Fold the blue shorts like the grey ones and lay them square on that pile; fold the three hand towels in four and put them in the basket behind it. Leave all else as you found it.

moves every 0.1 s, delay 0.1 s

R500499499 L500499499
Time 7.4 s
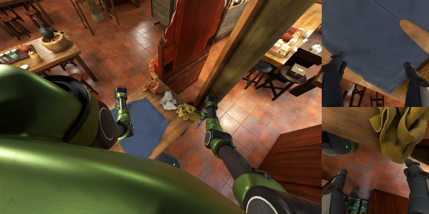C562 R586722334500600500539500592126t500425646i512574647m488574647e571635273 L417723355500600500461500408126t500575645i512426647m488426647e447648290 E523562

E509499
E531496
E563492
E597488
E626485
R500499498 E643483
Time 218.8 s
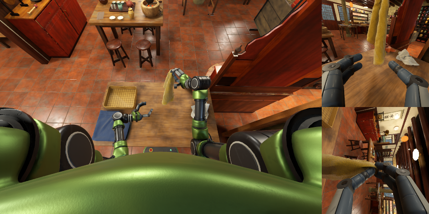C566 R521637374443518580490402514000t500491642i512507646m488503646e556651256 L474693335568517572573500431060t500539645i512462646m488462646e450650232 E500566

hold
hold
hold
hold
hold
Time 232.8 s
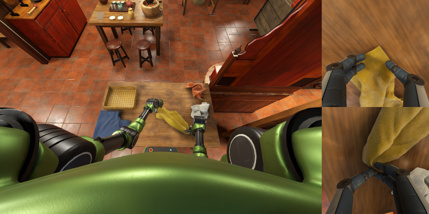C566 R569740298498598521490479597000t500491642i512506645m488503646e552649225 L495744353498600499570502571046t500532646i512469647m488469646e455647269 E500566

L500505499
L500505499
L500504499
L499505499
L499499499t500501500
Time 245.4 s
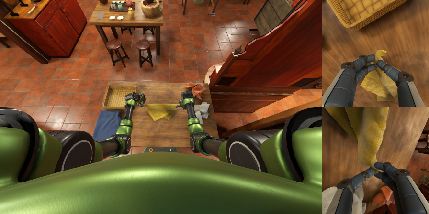C566 R550727359491588546467453582000t500491642i512506645m488503646e555649264 L457728359500600500556500583001t500511645i512492647m488494646e446650261 E500566

R501516528500500498500 L502517529504500500500
R502515529 L502515530505500500500
R502514530500500498500 L501515530505500500500
R502513531501500498500 L502514530505500500500
R501512530 L502513529505500500500
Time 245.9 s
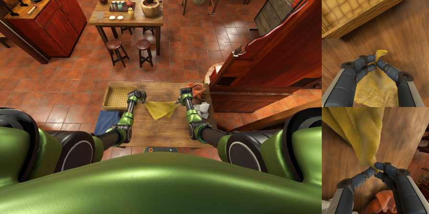C566 R550735372493588546466454582000t500491642i512506645m488503646e554644280 L458735372500600505556496583001t500511645i512492647m488494646e446646275 E500566

R501510525501500498500 L502511526504500500500
R501507519 L501508520504499500500
R501504510500501499500
L500501504
hold
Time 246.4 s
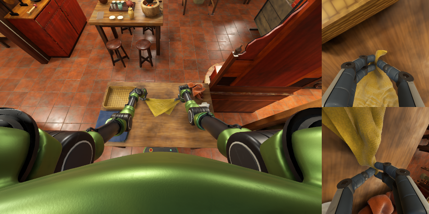C566 R551739381495588547465454582000t500491642i512506645m488503646e552635296 L458740382500600510556492583001t500511645i512492647m488494646e447640288 E500566

R500498498
hold
hold
hold
Lt500469480i500527485
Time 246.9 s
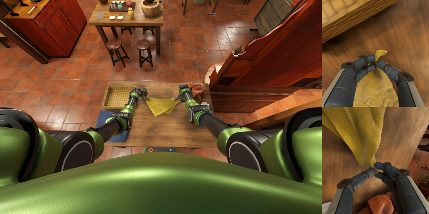C566 R551739382496588547466454582000t500491642i512506645m488503646e552634298 L458740383500599510556492583001t500511645i512492647m488494646e447640289 E500566

Lt500480488i500516491m500513492
Lt500502498i500494498m500492499
Lt500519501i500479500m500476501
Lt500522501i500476500m500474501
Lt500521502i500479501m500478501
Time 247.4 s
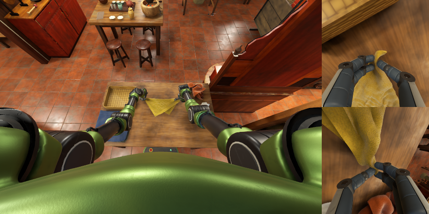C566 R551739382496588547466454582000t500491642i512506645m488503646e552635298 L458740382500599510556492583009t500514644i512487645m488488645e447640289 E500566

Lt500509500i500490500m500490500
Lt500502500i500497500m500498500
hold
Li500501500
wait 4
L500497498500501500500
L499490495501503500500
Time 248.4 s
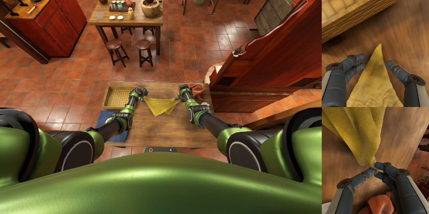C566 R551739382496588547466455582000t500491642i512506645m488503646e552634298 L458740382500599510556492583046t500533645i512469646m488469646e447640288 E500566

L498481491502506500500
L500474484503510501500
L503472478503515502500
L506477478502519503500
L508485481502522503500
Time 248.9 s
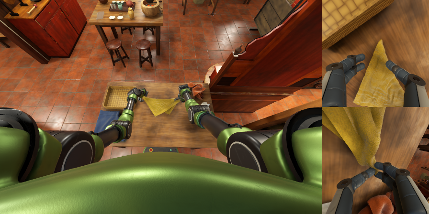C566 R551739382496588547466454582000t500491642i512506645m488503646e552635298 L458732378500599513566490575046t500533645i512469646m488469646e446645278 E500566

L509491484501523503500
L510494484501523503500
L510495484500524503500
L511495483500524504500
L511494482501524504500
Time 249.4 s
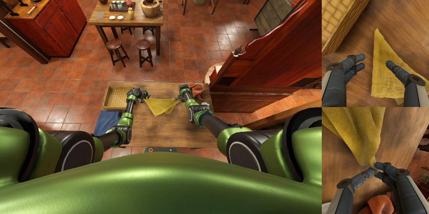C566 R551739382496588547466455582000t500491642i512506645m488503646e552634298 L462729371500599515587493549046t500533645i512469646m488469646e446647272 E500566

L512495481501524504500
L512495482501524503500
L512496483500524503500
L512497483500523504500
L511498483500523504500
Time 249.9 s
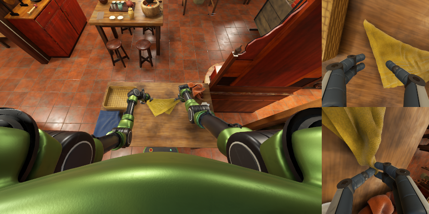C566 R551739382496588547466454582000t500491642i512506645m488503646e552634298 L467727364500599516599498517046t500533645i512469646m488469646e447648269 E500566

L512498483500524504500
L512499483499524503500
L512501483498524503500
L512502484497524502500
L512503485497524502500
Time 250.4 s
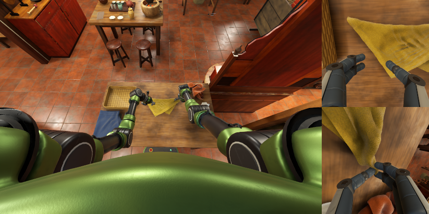C566 R551739382496588547466454582000t500491642i512506645m488503646e552634298 L472727357500599515598503480046t500533645i512469646m488469646e448648269 E500566

L512504485497524502500
L512504486497523503500
L512505486496523503500
L512505486496523503500
L511506486496524503500
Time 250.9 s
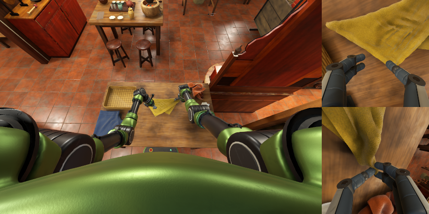C566 R551739382496588547466454582000t500491642i512506645m488503646e552634298 L477729351501599510585505448046t500533645i512469646m488469646e450647273 E500566

L511505487497524502500
L510506488497524502500
L510508487496523502500
L510511487496522502500
L508516488495519502500
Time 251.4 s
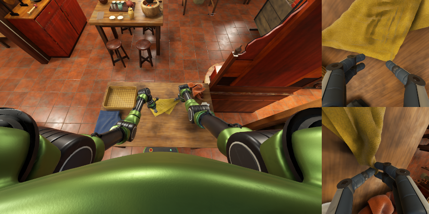C566 R551739382496588547466454582000t500491642i512506645m488503646e552634298 L481732347500600506566504425046t500533645i512469646m488469646e452645277 E500566

L505519492496515502500
L502515495
L501508497498504501500
hold
hold
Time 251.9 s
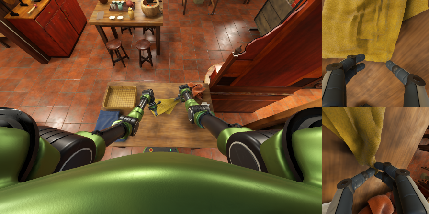C566 R551739382496588547466455582000t500491642i512506645m488503646e552634298 L483738344499600501552502415046t500533645i512469646m488469646e456642283 E500566

hold
hold
L500504499
L501509499501501500500
L503513499
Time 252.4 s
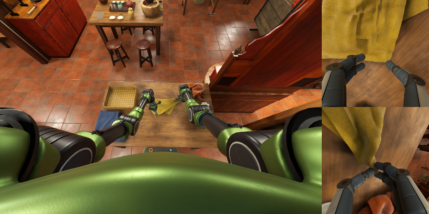C566 R551739382496588547466454582000t500491642i512506645m488503646e552634298 L483739344499600501552501415046t500533645i512469646m488469646e456641284 E500566

L503512499
L502509499
hold
hold
hold
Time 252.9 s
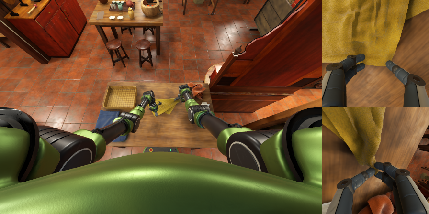C566 R551739382496588547466454582000t500491642i512506645m488503646e552634298 L484743344499600502551502414046t500533645i512469646m488469646e457639288 E500566

hold
L500500498
L500501498
L500503498500501499500
L500504499
L500504499
L500504499
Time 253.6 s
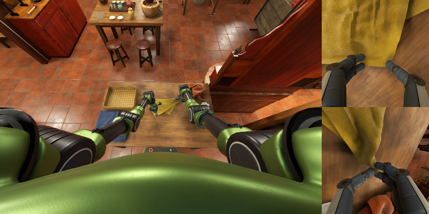C566 R551739382496588547466454582000t500491642i512506645m488503646e552634298 L484744344499600502551502414046t500533645i512469646m488469646e458639289 E500566

L500504499
L500504499
L500499499
hold
Lt500499501
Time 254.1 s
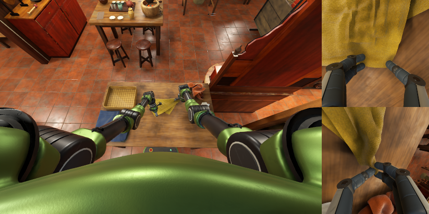C566 R551739382496588547466454582000t500491642i512506645m488503646e552634298 L484745344500600502551501414046t500533645i512469646m488469646e458637292 E500566

hold
Li500500501
hold
hold
L499500498
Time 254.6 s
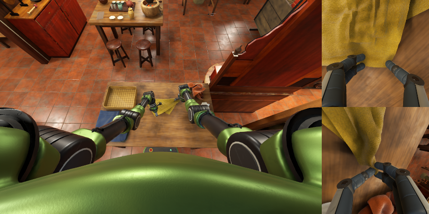C566 R551739382496588547466454582000t500491642i512506645m488503646e552634298 L484745344500600501551501414046t500532646i512469647m488469646e458638291 E500566

L499501498
hold
hold
L499501498t500500499
hold
Li500500499
L499501498
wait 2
Lt500496500i500504500m500504500
L499501498
Lm500505500
Lt500496500i500504500m500505500
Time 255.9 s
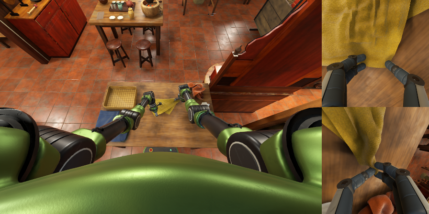C566 R551739382496588547466454582000t500491642i512506645m488503646e552634298 L484745344500600502551502414041t500530645i512471646m488472646e458638291 E500566

L499502498i500504500
Lt500496500m500504500
L499501498i500504500m500504500
Lt500496501i500504501m500504501
Lm500504501
Lt500496500i500504500m500505500
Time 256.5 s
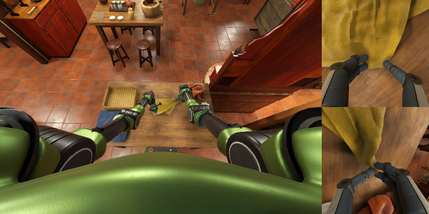C566 R551739382496588547466454582000t500491642i512506645m488503646e552634298 L484745345500600502551502414032t500526645i512476646m488477647e458637292 E500566

Lt500495500i500505500m500506500
Lt500495500i500506500m500506500
Lt500495500m500506500
Lt500495500i500505500m500506500
Lt500495500i500505500m500506500
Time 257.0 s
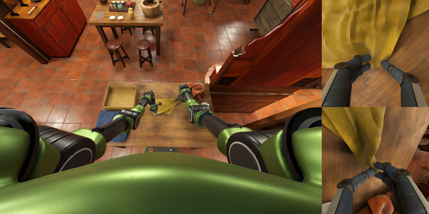C566 R551739382496588547466454582000t500491642i512506645m488503646e552634298 L484745345500600502551502414020t500520645i512482647m488484647e458637292 E500566

Lt500495500i500505500m500506500
Lt500495500i500505500m500506500
Lt500495500i500505500m500506500
Lt500495500i500505500m500506500
Lt500495500i500505500m500506499
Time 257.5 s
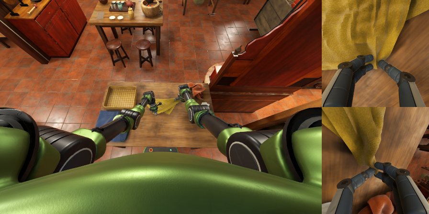C566 R551739382496588547466454582000t500491642i512506645m488503646e552634298 L484745345500600502551502414007t500514646i512489647m488491647e458637292 E500566

Lt500495500i500505500m500507499
L499501496t500494500i500506500
Lt500499500i500506500m500507500
Li500507499m500502499
L499502497i500508499
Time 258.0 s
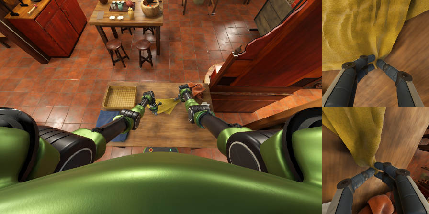C566 R551739382496588547466454582000t500491642i512506645m488503646e552634298 L484745345500600502551502414002t500513646i512494648m488494648e458638291 E500566

Lt500489496i500508496m500509496
Lt500476488i500517491m500519491
Lt500466479i500525484m500527485
Lt500466478i500527484m500527484
hold
Li500526484
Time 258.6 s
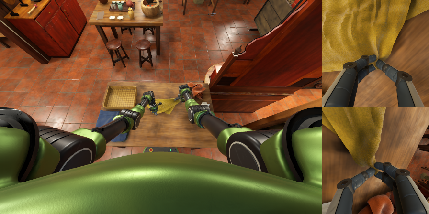C566 R551739382496588547466454582000t500491642i512506645m488503646e552634298 L484745345500600502551502414000t500509645i512495647m488496646e458638291 E500566

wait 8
L500502497
hold
hold
hold
hold
L499501496
hold
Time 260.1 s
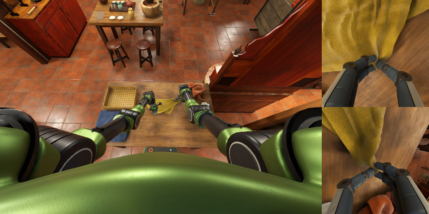C566 R551739382496588547466454582000t500491642i512506645m488503646e552634298 L484745345500600502551502414000t500509645i512495647m488496646e458637292 E500566

hold
Lt500469479
hold
L500501497
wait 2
R500498499 L499500497
R500494499 L499495499503501501500
R500489499501501501500 L498487501506502501500t500469480
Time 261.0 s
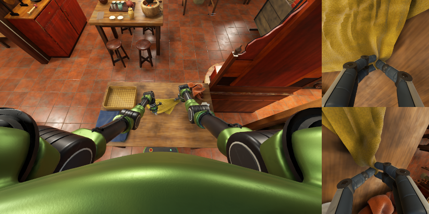C566 R551739382496588547466454582000t500491642i512506645m488503646e552635298 L484745344500600502551502414000t500508644i512495647m488497646e458638290 E500566

R499481498 L496475505510503502500
R499474497502502501500 L494465508513504503500
R499469497502502501500 L492460511514504503500
R498467498503502501500 L491459513514504503500
R498467499503503502500 L490461517514506503500
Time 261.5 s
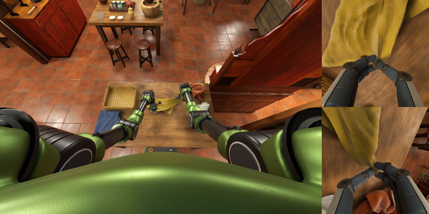C566 R550731382496587549468453582000t500491642i512506645m488503646e553640289 L482734348497598517546517413000t500508644i512495647m488497646e454646275 E500566

R498468499504504502500 L489463519515508504500
R498468499505505502500 L488464521515510504500
R497467498506506502500 L487464522515510504500
R497467498506506502500 L487465522514510503500
R496467498505506502500 L487465522514510503500
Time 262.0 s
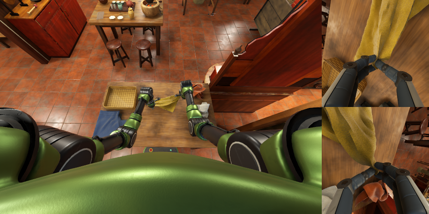C566 R549717382497584554475447581000t500492642i512506645m488503646e553644280 L478719357495593537535536414000t500508644i512495647m488497646e452648268 E500566

R496466499505506502500 L487465522514510503500
R496467499505506502500 L486466523514510503500
R496466499505506502500 L486466524514510504500
R496466498505505503500 L487465524513509504500
R495466498505505503500 L487464523511508505500
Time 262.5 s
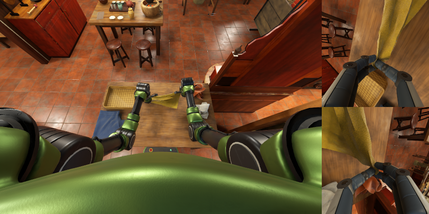C566 R548704382499580560483441579000t500492642i512506645m488503646e553646275 L472705367498584555520554418000t500508644i512495647m488497646e451648266 E500566

R494465499505505504500 L487464523508508505500
R493465499505505504500 L488464523507508506500
R493465499504505504500 L488466522506508507500
R493470499504504504500 L490470519506507507500
R495476499503503503500 L491476514505506506500
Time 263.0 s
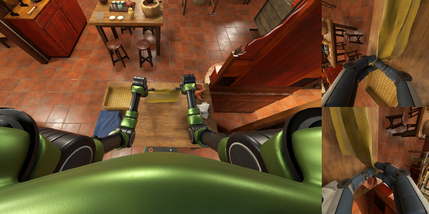C566 R546691382499576565491435576000t500492642i512506645m488503646e553647273 L468691376499577563508563423000t500508644i512495647m488497646e451647270 E500566

R497485498502502502500 L495485508
hold
hold
hold
hold
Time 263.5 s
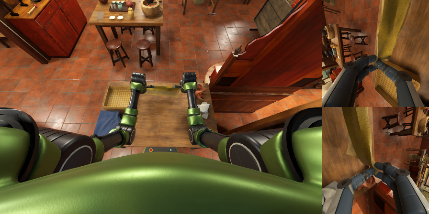C566 R544685382499574567495433574000t500492642i512506645m488503646e553647273 L465685380499575567501567425000t500508644i512495647m488497646e451647272 E500566

hold
hold
hold
hold
hold
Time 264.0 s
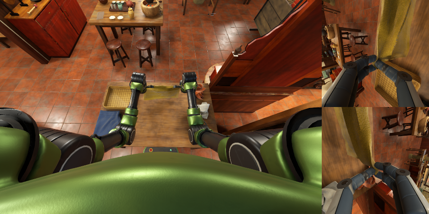C566 R544685382499574567495433574000t500492642i512506645m488503646e553647273 L465685380499575567501567425000t500508644i512495647m488497646e451647272 E500566

hold
hold
hold
hold
hold
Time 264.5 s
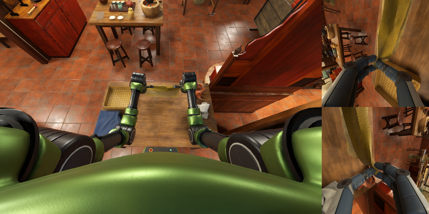C566 R544685382499574567495433574000t500492642i512506645m488503646e553647273 L465685380499575567501567425000t500508644i512495647m488497646e451647272 E500566

hold
hold
hold
hold
hold
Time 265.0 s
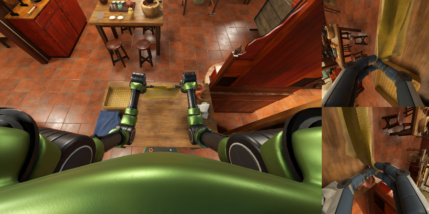C566 R544685382499574567495433574000t500492642i512506645m488503646e553647273 L465685380499575567501567425000t500508644i512495647m488497646e451647272 E500566

hold
hold
hold
hold
hold
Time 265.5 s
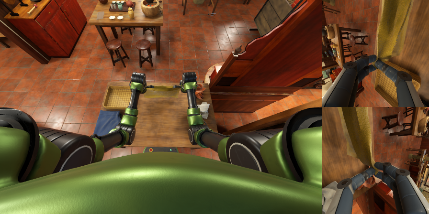C566 R544685382499574567495433574000t500492642i512506645m488503646e553647273 L465685380499575567501567425000t500508644i512495647m488497646e451647272 E500566

hold
hold
hold
hold
hold
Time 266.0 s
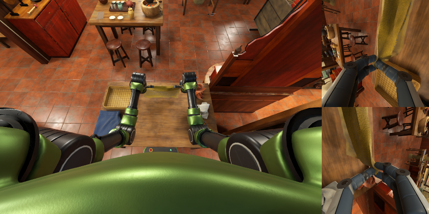C566 R544685382499574567495433574000t500492642i512506645m488503646e553647273 L465685380499575567501567425000t500508644i512495647m488497646e451647272 E500566

hold
hold
hold
hold
hold
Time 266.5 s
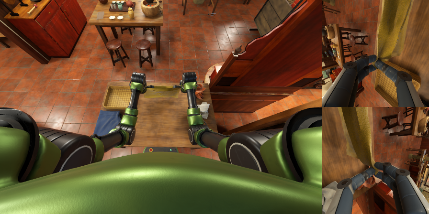C566 R544685382499574567495433574000t500492642i512506645m488503646e553647273 L465685380499575567501567425000t500508644i512495647m488497646e451647272 E500566

R500503503 L500502503
R500507506 L500506506
R501514507500501500500 L500513508500501499500
R501519504 L500518504
R501521493498501500500 L500519494499500499500
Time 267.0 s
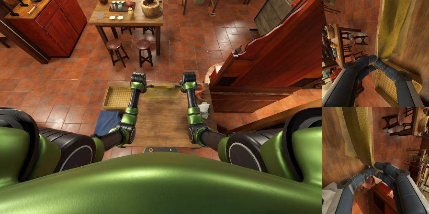C566 R545687384499574567495433574000t500492642i512506645m488503646e553646274 L465687382499574567501567426000t500508644i512495647m488497646e451646274 E500566

R501518482498500500500 L500517482498500500500
R501516473497500500500 L500515473497500500500
R500514470497500500500 L500514469
R500514469497500500500 L500514469497500500500
R500514470497500500500 L500515470497500500500
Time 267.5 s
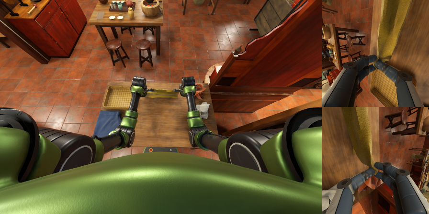C566 R545695376500577564496436577000t500492642i512506645m488503646e554648267 L466695375500576564501564424000t500508644i512495647m488497646e450648267 E500566

R500516471497500500500 L500515472497500500500
R500516472497500500500 L500517472497500500500
R500517472496500500500 L500517472496500500500
R500517472495500500500 L500518471495500500500
R500518472494500500500 L500518472494500500500
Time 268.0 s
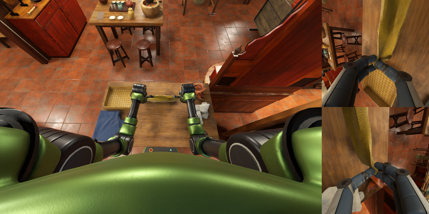C566 R545702365499580560496440580000t500492642i512506645m488503646e555650258 L466702364500580561501561420000t500508644i512495647m488497646e449650258 E500566

R500518473494500500500 L500518472494500500500
R501519473494500500500 L500518473494500500500
R501519473495500500500 L500519473495500500500
R500519473495500500500 L500518473495500500500
R500519472495500500500 L500519473495500500500
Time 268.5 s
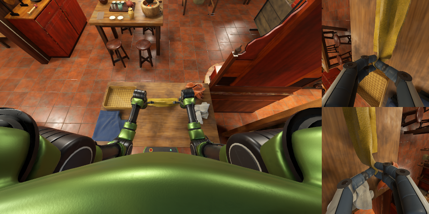C566 R545709355499584554496446584000t500491642i512506645m488503646e555651253 L466709354500584555501555416000t500508644i512495647m488497646e448651253 E500566

R500518473494500500500 L500518473494500500500
R500519472494500500500 L500519473494500500500
R500518473494500500500 L500519473494500500500
R500518472494500500500 L500518473494500500500
R500517472494500500500 L500517472494500500500
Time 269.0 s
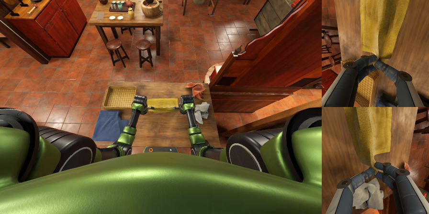C566 R545717344500588548495452588000t500491642i512506645m488503646e556651247 L466717343500588548501548412000t500508644i512495647m488497646e447651248 E500566

R500517472494500500500 L500516472494501500500
R500516471494500500500 L500516471494501500500
R500515471493500500500 L500515470493500500500
R500514471493500500500 L500515470493500500500
R500514471493500500500 L500514470493500500500
